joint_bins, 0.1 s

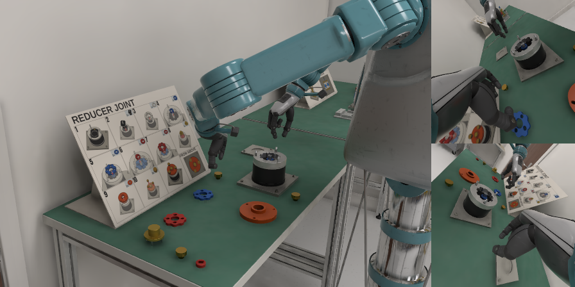R joints 92 14 -145 71 7 19 84, 491 -80 104, 0 0 -100, 26 97 0, 10, tips 16 29 124, 15 65 126, 7 43 74. L joints 51 52 -77 86 90 -35 -38, 459 234 92, 1 -1 -100, -53 85 -2, 33, tips 16 -13 109, 15 -80 110, 6 -43 74. Torso joints 469. Base. Camera -364 1022 589, 68 -64 -36, -68 -73 3

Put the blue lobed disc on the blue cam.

128 128 128 128 128 128 128 28 128 128 128 128 128 128 128 128 128 126 130 127 130 113 135 152 88 128 128 128 128 128 128 128 128 128 128 128 128 128
